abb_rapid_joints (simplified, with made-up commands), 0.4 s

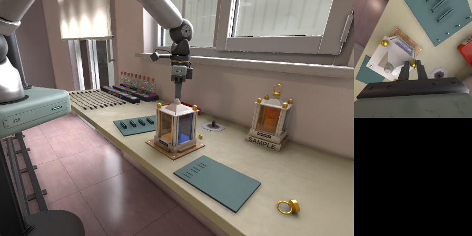R joints -11 41 20 92 -17 51 -154, 551 243 888, 0 0 -100, -22 98 0, 19. Torso joints 498. Base. Camera 715 -400 1052, -23 91 -33, 96 26 5
MoveAbsJ [-11.4,40.9,20.2,91.6,-17.2,50.6,-154.4], v10, fine, tool0;
g_MoveTo 18.7;
Set_torso [498.0];
Set_base [0.0,0.0,0.0];

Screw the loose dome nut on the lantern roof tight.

MoveAbsJ [-11.5,40.8,20.1,91.7,-17.1,50.6,-154.0], v10, fine, tool0;
g_MoveTo 0.0;
Set_base [-0.1,0.1,0.0];
